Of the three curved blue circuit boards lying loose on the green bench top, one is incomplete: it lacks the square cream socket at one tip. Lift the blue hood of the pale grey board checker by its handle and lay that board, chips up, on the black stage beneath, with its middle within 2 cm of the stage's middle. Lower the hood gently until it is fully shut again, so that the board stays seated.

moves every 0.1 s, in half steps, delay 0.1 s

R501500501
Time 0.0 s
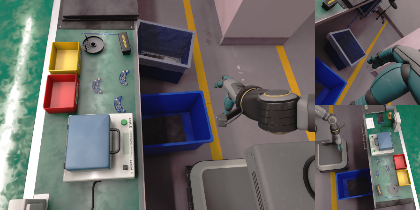C566 R554626311500600500493500600081t513490603i518589604m503590605e623539264

R501498501
Re506508497
Re510518493
Re516528491
Re518534490
Re519540488
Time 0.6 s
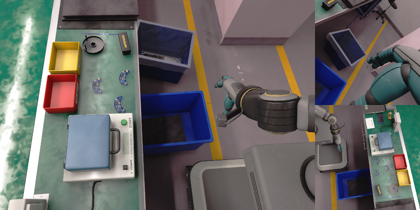C566 R554626311500600500493500600081t513490603i518589604m503590605e625543263

Re520544490
Re519544491
Re516542491
Re513538494
Re510534493
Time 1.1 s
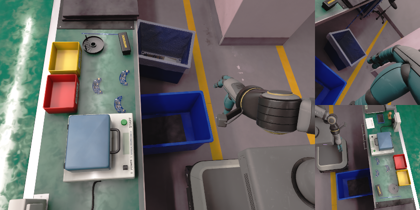C566 R554626311500600500493500600081t513490603i518589604m503590605e629553260

hold
R501500501e503514497
hold
hold
hold
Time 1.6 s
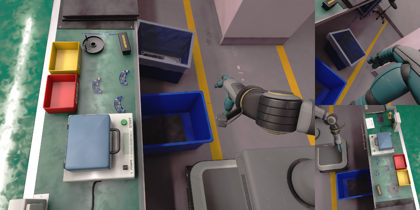C566 R554626311500600500493500600081t513490603i518589604m503590605e630556260

R501500501
R492504497504496502500t500506501i500494501m500494500
R481508491510490502500t500511501i500489501m500488500
R464516481517482501500t500511501i500488501m500488500
R453520475523476501500t500512500i500489500m500488500
R445522469527472503500t500504500i500498500m500499500
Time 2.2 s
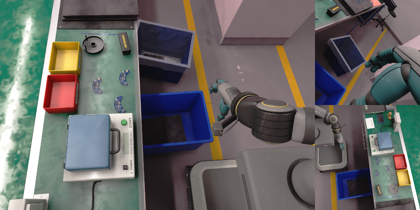C566 R548629308499600509484491598063t513501605i518576606m503577605e627556261

R441522467530470503500t501518500i500489500m500494500
R439524466531470504500t500503500i500497500
R439526466530470503500t500511500i500494500
R439526466530470503500t500497500i500501500
R438524467530470503500m500499500
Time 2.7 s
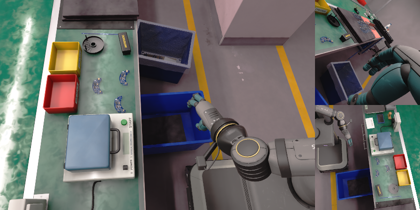C566 R535634301493595531463469587045t513513605i518569606m503571605e618557264

R438524467531470504500
R439526469531470504500
R439528469530470503500
R439528469530470503500
R438528470530468503500
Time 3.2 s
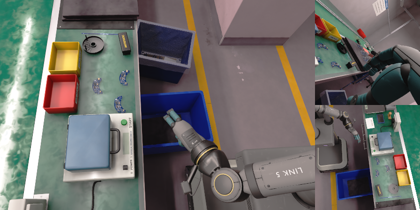C566 R520640294482585550446450567049t513509605i518570606m503571605e604562266

R439528471530468503500
R438530473530470503500
R436532474530470503500
R432534475530470503500
R430534477530470503500
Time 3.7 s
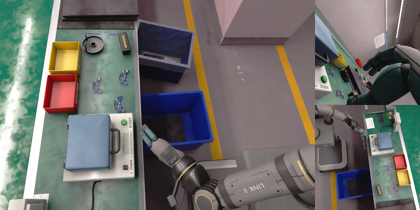C566 R505646288468571562434436539049t513509605i518570606m503571605e590571267

R432536481528470504500
R437534484525472504500e450552489
R448528487521478502500
R462518491515484502500
R480510496
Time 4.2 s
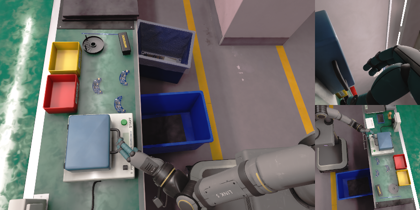C566 R491653284455559567430430514049t513509605i518570606m503571605e579581265

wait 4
R501498501
hold
R501496504
hold
hold
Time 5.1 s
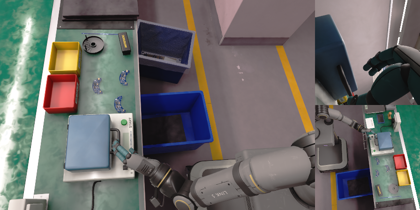C566 R489653284453558567430429512049t513509605i518570606m503571605e578582265

hold
hold
R503504503500498500500t500504500i500496500m500495500
R501510504
R501518510i500496500m500495500
R496524514t500504500i500495500m500495500
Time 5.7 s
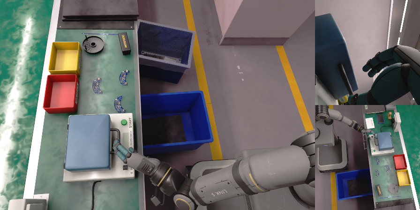C566 R489655285453558567430430511042t513512605i518567606m504567605e578583266

R493526519i500495500m500495500
R489526521t500504500i500494500m500495500
R489520521500498500500t499505500i500493500m500495500
R491516519t499505500i500493500m500495500
R491510517t500505500i500493500m500495500
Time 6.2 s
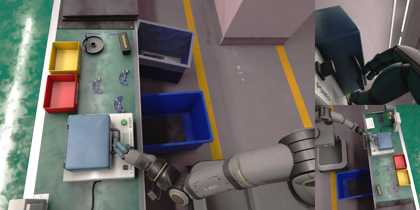C566 R487660289452558566430430511029t513518605i518558606m504559605e575587267

R494506511t500506500i500493500m500495500
R495500507t500506500i500493500m500495500
Rt500506500i500493500m500500499
Rt500506499i500498499m500501499
R500498503t500506500m500501500
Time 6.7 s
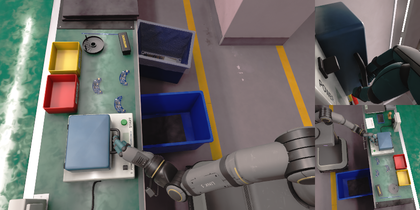C566 R486661290452558566430430510016t513525605i518551606m504556605e574588268

R500490503t500506499
R497478503500498500500t500505500m500501501
R492462500499494499500t500505500m500501500
R483446499497492497500t500504500
R469426498497488497500t500504498i500498499m500498499
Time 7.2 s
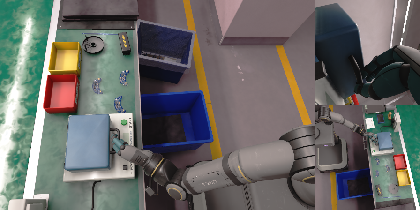C566 R484656290451559565429430509013t512529606i518551605m503557605e577585268

R456414499496486496500t501509497i500496499m500496499
R439412498496484496500t502513495i500493498m500495499
R427414496495484494500t502513495i499493498m500496499
R415422496495482494500t502511496m500497499
R408430494495482494500t501508497m500497499
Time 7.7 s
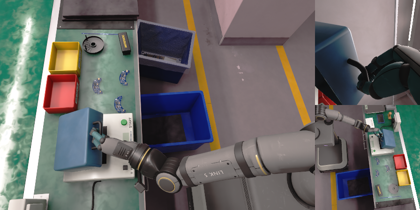C566 R470638289447563557425434503000t513537603i517545604m503553604e580580270

R404444492496482496500
R404458492496484496500
R411472494496486496500i500496498
R425482495497488497500i500496499
R445490496499490499500
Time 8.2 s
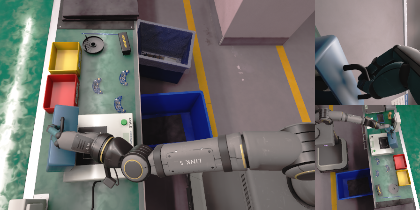C566 R449630287444567549422438496000t513537603i517545603m503551604e573592269

R463494498
R482494498t501508497
R493496498500498500500i500496498
Rt500509497
R503496500m500499500
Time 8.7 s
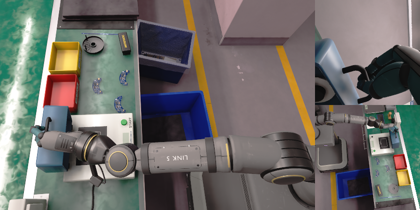C566 R444630287443568547422438494000t513536603i517544604m503551604e570599269

hold
R503498500t501507497i500497499
Rt500502499i500499500
R504496499t500499500i500501500m500501500
R506494500t500499500i500501500m500502500
R507492499t500498500i500502500m500503500
R513488494t500498500i500502500m500503500
R522480488t500493500i500506500m500506500
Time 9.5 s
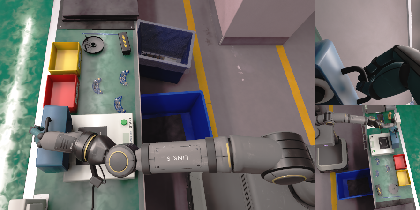C566 R444629287443567547422438494005t512533604i518547604m503553604e570597268

R539470489497498497500t500486500i500512500m500509501
R557466497493498490500t501486500i500513500m500507501
R568480525490494480500t500491501i500509501m500503501
R574500552486492470500i500502501m500499501
R571524573483492464500m500498500
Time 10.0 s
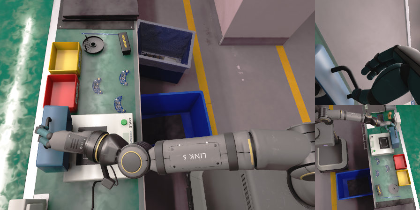C566 R454624287447573543417444494030t512519604i518561605m503561605e579583271

R565538581483492464500
R557552581483490467500
R550564582483490467500
R544570582485490468500
R541576581485490468500
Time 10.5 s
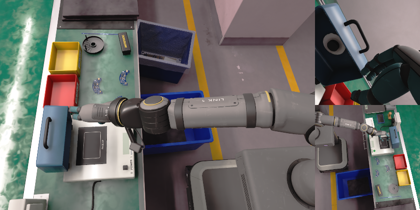C566 R468636304467590530406467495029t512518605i518560605m503559605e585585290

R537580580484490471500
R534586577486490472500
R532592571489492475500
R531596564490494477500
R527594551491494481500
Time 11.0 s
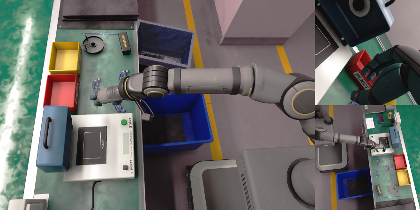C566 R476655321486597518401487491028t512518605i518559605m503559605e585602304

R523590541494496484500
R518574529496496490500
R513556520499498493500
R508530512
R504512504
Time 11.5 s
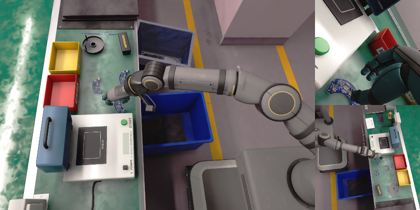C566 R481672328495599513401497488028t512518605i518559605m503559605e582613305

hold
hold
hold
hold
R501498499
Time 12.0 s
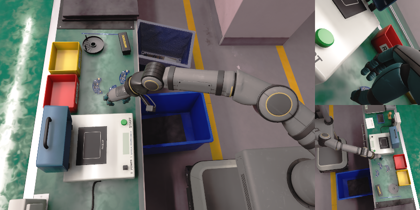C566 R481673328495599514401497488028t512518605i518559605m503559605e582613305

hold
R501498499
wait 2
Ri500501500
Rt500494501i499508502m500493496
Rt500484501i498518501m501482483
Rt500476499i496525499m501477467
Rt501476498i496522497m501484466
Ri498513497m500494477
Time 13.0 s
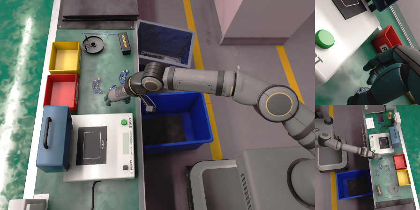C566 R481673328495599514401497488045t512502606i515580606m504539582e582613305

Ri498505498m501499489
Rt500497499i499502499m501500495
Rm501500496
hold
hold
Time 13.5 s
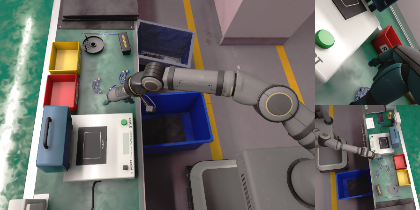C566 R481673328495599514401497488059t513489603i513586605m506536563e582613305

hold
Rt500502501i500499500
R500500506504498502500t500509500i500494499
R495500512513494502500t500513496i500489492
R490502522522488504500t500512494i500490490
R486502529531484504500i500490487
R484502536536482508500t501502494i501490492
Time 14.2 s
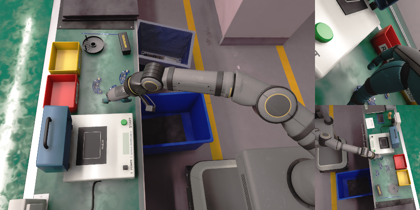C566 R479674331493597522401497483036t514506603i513573598m506536563e581614304

R483502537539480508500t496496492i501491496
R484504539539480508500i500497498
R484508536537482505500t499498488i500497500
R489510529529486506500t500506492i500498500
R492514521521490502500t500506498i500497500
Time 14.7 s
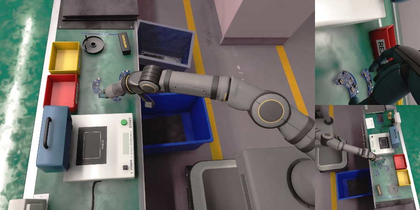C566 R475675340484587547405499468031t513507595i513564592m506536563e579619302

R497510511t500510499i502490496m500500498
R498506504504498502500t500501498i500500499m499500500
R501500501501500501500t500500497i500502500
Rt500498498i499505502m500500501
Rt500502499i500499500
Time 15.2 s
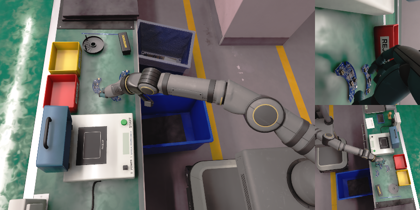C566 R474677342481583552406500465023t513513591i514561591m505536562e578621301

Rt500501500i500501501
R501502499t500503499i500497499
R500506500t501502500i500502501
R500510500i500501500
R501510501500502500500
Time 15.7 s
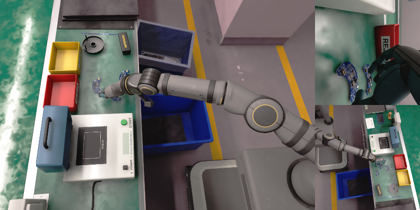C566 R474678342481583553406500465020t514516590i514562591m505536562e578622301

R503510500
R503510500
R503510500
R501510501
R501510501
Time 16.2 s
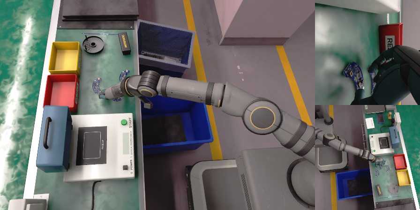C566 R474680342481583553406500466020t514516591i514562591m505536562e578623300

R503512500
R503510500
R503510500
R501510501
R503498500
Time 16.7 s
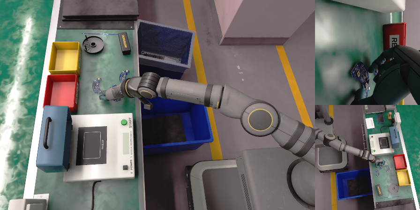C566 R474682342481583553406500466020t514516590i514562591m505536562e577625299

Rt499500500
hold
hold
hold
R500498500
Rt501501500
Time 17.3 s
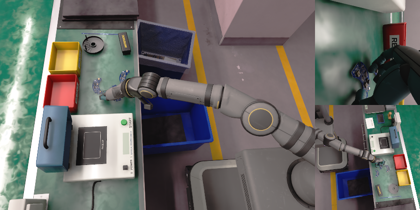C566 R474682342481583553406500466020t513516590i514562591m505536562e577625300

Rt501505500i500495500
hold
hold
Ri500495500
Rt500501500i500495500
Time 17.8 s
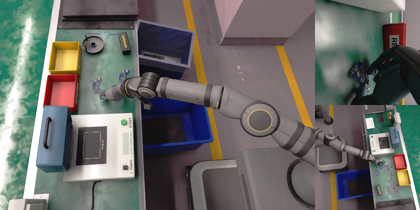C566 R474682342481583553406500466013t514521590i514557591m505536562e577625299

Rt500502500
Rt500499500i500499500
Rt500501499i500498499m500500499
Rt500502499m500500497
Rt501503499i501496499
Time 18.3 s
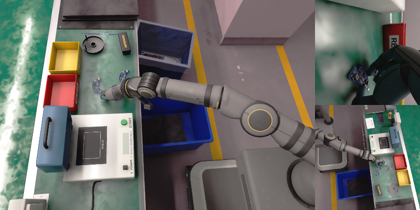C566 R474682342481583553406500466012t514521590i515555591m505536561e577625299

R510498496492504500500m500500497
R519500494482508498500t500501499i500497499m500500497
R527502491473512494500
R530504489469514493500
R530504489469514493500t501501500
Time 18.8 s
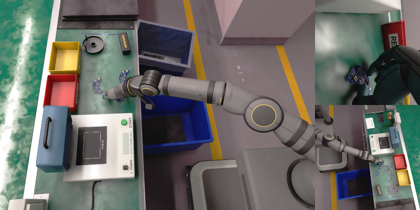C566 R477682340486590542404499472011t514522590i514555592m505536557e579622302

R532504487468514494500
R532506487466514493500i501496499
R532506487468516491500t501502499i501495498m500501499
R532504487468516491500t500502499m500501498
R533504486469514493500
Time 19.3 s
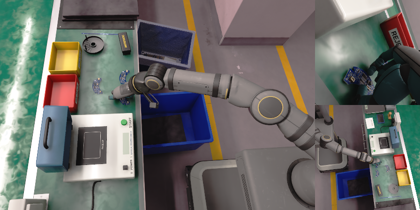C566 R484683337495598520401498484011t514523590i514556591m505537556e583619306

R533504486468514494500m500500498
R533502486468514494500
R526502490476510495500
R516502494486506496500
hold
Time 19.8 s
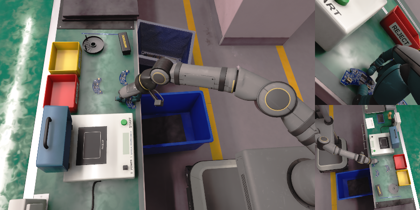C566 R490683334500600501400500493011t514523590i515556591m505537555e587618310

hold
hold
R503494500
R503488500
R501478501
R501470501t501500500i500496499
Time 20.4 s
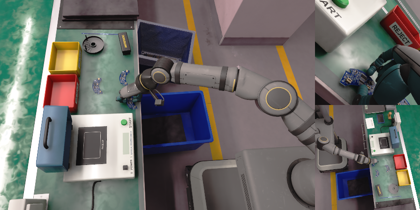C566 R490682334500600500400500494011t514523590i515555591m505537555e587617310

R500456497i500497500m500500501
R496440493m500500502
R490422480500500503500t500501499
R479412465500500506500
R466420442498500507500
